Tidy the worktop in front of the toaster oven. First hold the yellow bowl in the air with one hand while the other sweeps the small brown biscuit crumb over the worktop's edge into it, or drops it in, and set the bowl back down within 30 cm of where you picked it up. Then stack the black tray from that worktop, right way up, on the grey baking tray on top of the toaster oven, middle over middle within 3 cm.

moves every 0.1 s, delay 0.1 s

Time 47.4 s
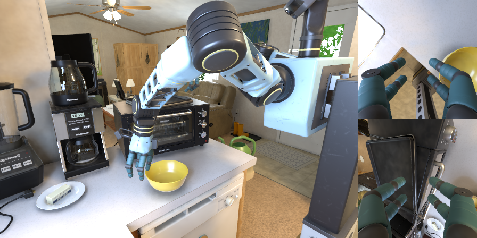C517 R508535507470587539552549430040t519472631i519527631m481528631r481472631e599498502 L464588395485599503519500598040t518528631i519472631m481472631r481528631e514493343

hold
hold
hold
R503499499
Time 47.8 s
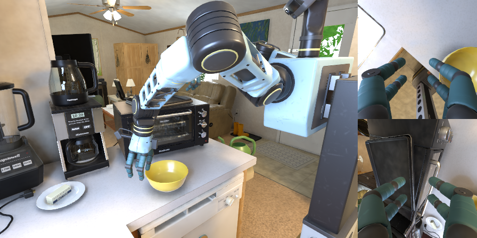C517 R509534505471587539552549430040t519472631i519527631m481528631r481472631e599497502 L464588395485599503519500598040t518528631i519472631m481472631r481528631e514493343

hold
hold
hold
hold
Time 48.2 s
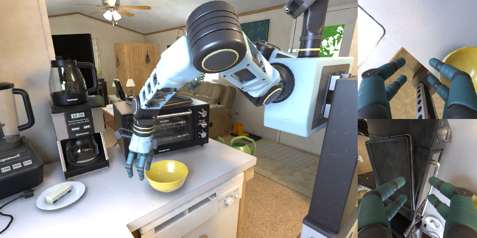C517 R509533505471587539552548430040t519472631i519527631m481528631r481472631e599497502 L464588395485599503519500598040t518528631i519472631m481472631r481528631e514493343

hold
hold
hold
hold
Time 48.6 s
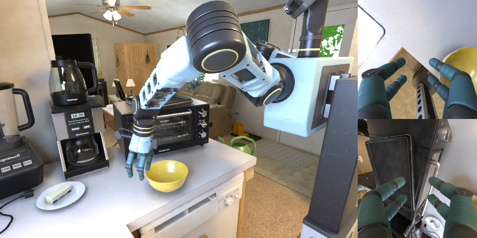C517 R509533505471587539552548430040t519472631i519527631m481528631r481472631e599497502 L464588395485599503519500598040t518528631i519472631m481472631r481528631e514493343

hold
hold
hold
hold
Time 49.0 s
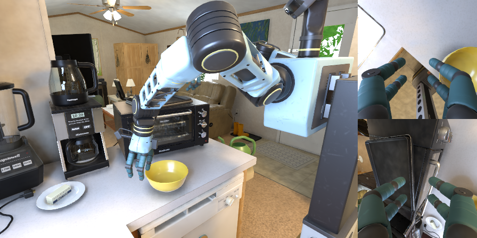C517 R509533505471587539552548430040t519472631i519527631m481528631r481472631e599497502 L464588395485599503519500598040t518528631i519472631m481472631r481528631e514493343

done
